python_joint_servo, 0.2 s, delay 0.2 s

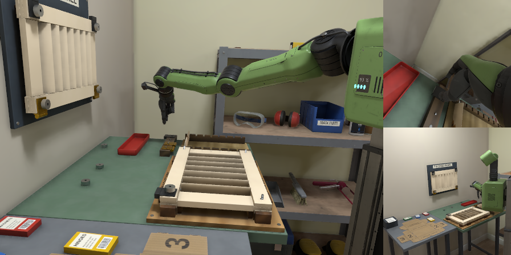R joints 46 58 32 -83 70, 370 -770 91, -4 1 -100, -43 -90 0, 29, tips 15 16 125, 15 77 126, 6 44 74, -10 40 66. Torso joints 683. Base. Camera 745 459 364, -37 -90 -23, -93 37 4
arm.servo_j([0.810, 1.005, 0.563, -1.451, 1.215])
arm.gripper.move(0.029)
arm.move_thumb(0.015, 0.016, 0.125)
arm.move_index(0.015, 0.077, 0.126)
arm.move_middle(0.006, 0.044, 0.074)
arm.move_ring(-0.010, 0.040, 0.066)
torso.move(0.683)
base.move(0.000, 0.000, 0.000)

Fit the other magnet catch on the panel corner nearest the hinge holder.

arm.servo_j([0.816, 1.011, 0.575, -1.465, 1.208])
arm.move_index(0.015, 0.077, 0.125)
torso.move(0.638)
